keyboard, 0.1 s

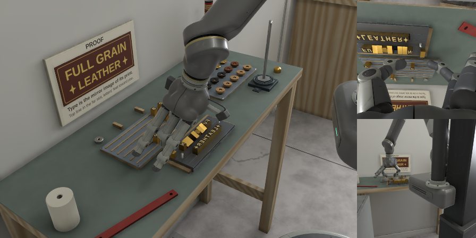R -21 558 732, -24 96 16, -57 -1 -82, 49, tips 0 -36 163, 30 125 157, 0 36 167, -30 123 159. Base. Camera 631, -2 57 82, 100 3 0

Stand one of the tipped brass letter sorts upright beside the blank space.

> d4 r1 w10 k2 l3 z50 thumb 0 -7 -1 middle 0 10 0
